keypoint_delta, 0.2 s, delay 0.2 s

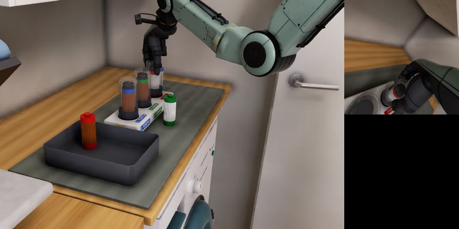R -49 324 1127, 1 100 0, -31 0 95, 62, tips 19 16 149, 31 96 150, 9 97 150, -14 48 79. Camera 474, 2 41 91, 100 -4 0

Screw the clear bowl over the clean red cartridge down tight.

R501500501539500521458500478t499500500i500500500m500501500r500500501
